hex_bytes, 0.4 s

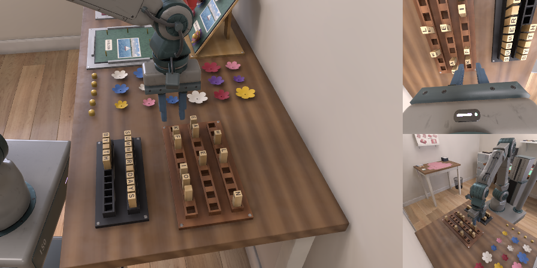R -48 521 626, 0 100 -1, -98 0 -18, 28. Camera 611, 2 68 73, 100 -3 0

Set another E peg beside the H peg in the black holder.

702602905800800800BEF
